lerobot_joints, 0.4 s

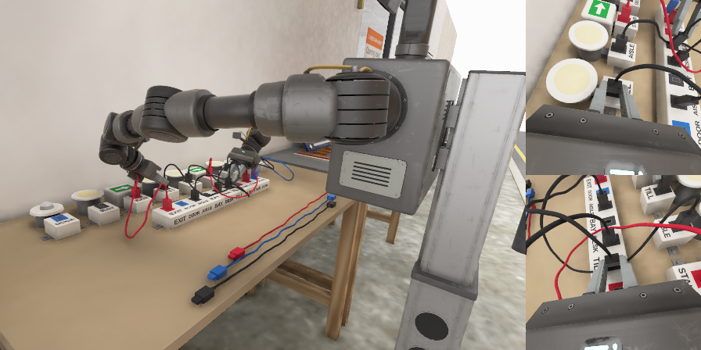R joints 90 29 -116 89 -21 22 69, 571 -52 68, 1 74 -67, 100 1 2, 23. L joints 84 15 -115 33 -32 60 49, 714 136 66, 3 -76 -65, -100 -1 -2, 23. Torso joints 745. Base. Camera -102 756 400, 53 -80 -28, -82 -57 7
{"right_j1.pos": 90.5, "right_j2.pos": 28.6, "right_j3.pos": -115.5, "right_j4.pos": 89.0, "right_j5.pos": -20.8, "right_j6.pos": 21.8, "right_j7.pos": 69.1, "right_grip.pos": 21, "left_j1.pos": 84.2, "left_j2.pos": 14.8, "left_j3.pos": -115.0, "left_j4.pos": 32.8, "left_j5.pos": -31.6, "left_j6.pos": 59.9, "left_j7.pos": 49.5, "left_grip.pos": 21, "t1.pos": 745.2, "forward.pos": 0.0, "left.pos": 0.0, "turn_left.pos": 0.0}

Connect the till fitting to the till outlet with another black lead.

{"right_j1.pos": 89.6, "right_j2.pos": 27.0, "right_j3.pos": -116.3, "right_j4.pos": 86.8, "right_j5.pos": -21.4, "right_j6.pos": 22.7, "right_j7.pos": 68.5, "right_grip.pos": 0, "left_j1.pos": 82.9, "left_j2.pos": 11.7, "left_j3.pos": -118.4, "left_j4.pos": 27.0, "left_j5.pos": -29.8, "left_j6.pos": 64.3, "left_j7.pos": 50.9, "left_grip.pos": 0, "t1.pos": 742.9, "forward.pos": -0.2, "left.pos": 0.0, "turn_left.pos": 0.0}
